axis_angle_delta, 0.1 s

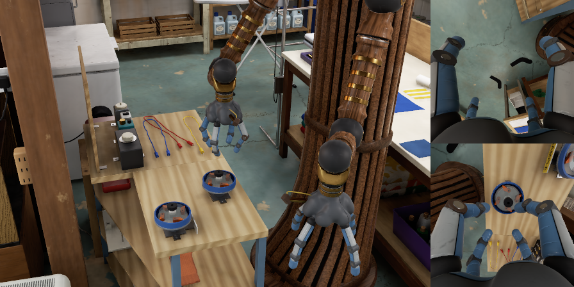R 503 -34 199, 2 0 -100, 51 -86 1, 79, tips 0 -50 179, 49 0 179, 0 49 179, -49 0 179. L 586 542 178, 0 0 -100, 0 -100 0, 195, tips 0 110 179, 110 0 179, 0 -110 179, -110 0 179. Base. Camera 1429 1243 1089, -50 -72 -49, -82 58 -1

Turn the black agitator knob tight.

right position: -2.1 -0.7 2.6; rotation: 0.27 0.96 -0.02 0.9; gripper: 7.9; thumb: 0.0 0.0 0.0; index: 0.0 0.0 0.0; middle: 0.0 0.0 0.0; ring: 0.0 0.0 0.0
left position: 0.0 0.0 0.0; rotation: 0.86 -0.51 -0.06 0.1
base: 0.0 0.0 0.0
